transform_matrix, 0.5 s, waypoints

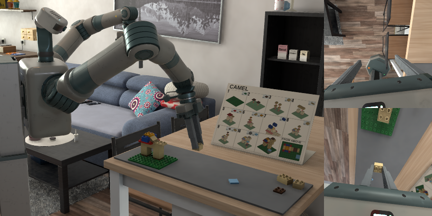R 533 -438 1001, 15 -23 -96, 83 55 0, 30. L 518 268 1204, 0 0 -100, 58 -82 0, 128. Base. Camera -225 -1763 1546, 40 88 -26, 91 -41 1
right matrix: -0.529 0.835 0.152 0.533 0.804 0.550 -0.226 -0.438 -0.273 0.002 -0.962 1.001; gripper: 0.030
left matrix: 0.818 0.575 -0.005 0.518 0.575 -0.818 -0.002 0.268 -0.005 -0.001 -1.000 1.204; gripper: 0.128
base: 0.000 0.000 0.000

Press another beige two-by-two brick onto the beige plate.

right matrix: -0.480 0.868 0.131 0.453 0.837 0.497 -0.229 -0.327 -0.264 0.000 -0.965 1.021; gripper: 0.000
left matrix: 0.818 0.575 -0.004 0.518 0.575 -0.818 -0.002 0.268 -0.004 0.000 -1.000 1.204
